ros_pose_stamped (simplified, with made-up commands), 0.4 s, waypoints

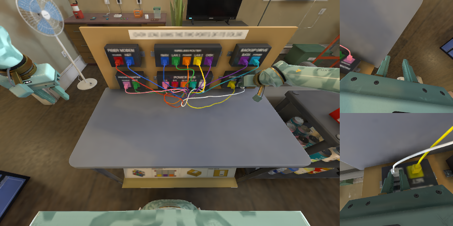R 672 -394 76, 67 0 -74, -3 100 -2, 16. L 461 399 183, 20 7 -98, -35 94 0, 34. Base. Head 0 51. Camera 155 0 477, 63 0 -78, 0 -100 0
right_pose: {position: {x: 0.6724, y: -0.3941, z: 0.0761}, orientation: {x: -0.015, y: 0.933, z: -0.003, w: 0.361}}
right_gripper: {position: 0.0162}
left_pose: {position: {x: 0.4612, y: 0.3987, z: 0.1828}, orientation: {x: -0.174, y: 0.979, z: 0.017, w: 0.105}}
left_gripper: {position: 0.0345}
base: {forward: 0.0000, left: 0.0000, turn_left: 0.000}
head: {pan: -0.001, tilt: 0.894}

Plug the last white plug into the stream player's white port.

right_pose: {position: {x: 0.6709, y: -0.3940, z: 0.0765}, orientation: {x: -0.016, y: 0.933, z: -0.003, w: 0.360}}
right_gripper: {position: 0.0342}
left_pose: {position: {x: 0.4607, y: 0.3988, z: 0.1831}, orientation: {x: -0.174, y: 0.979, z: 0.017, w: 0.106}}
base: {forward: -0.0001, left: 0.0000, turn_left: 0.000}
head: {pan: 0.001, tilt: 0.893}
